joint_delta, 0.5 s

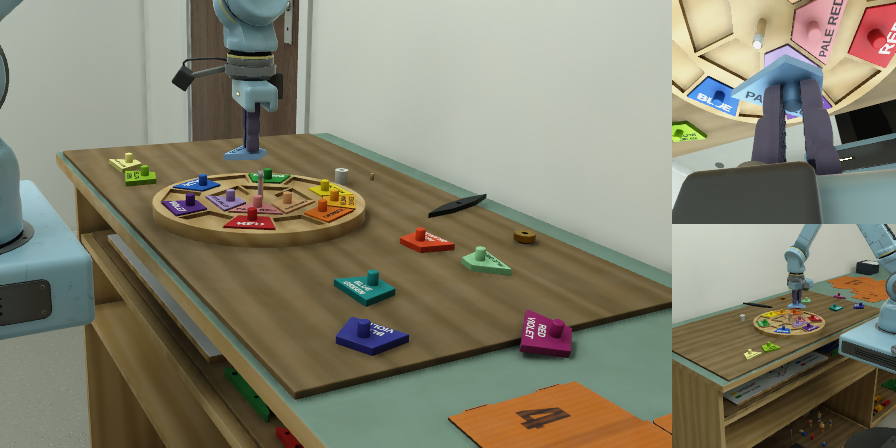R joints -21 30 -3 122 -5 33 18, 463 131 882, 1 0 -100, -22 -98 -1, 11. Torso joints 495. Base. Camera 3 -894 1126, 48 82 -31, 87 -50 4

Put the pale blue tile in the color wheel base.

R409570472462554467653489 B500500500
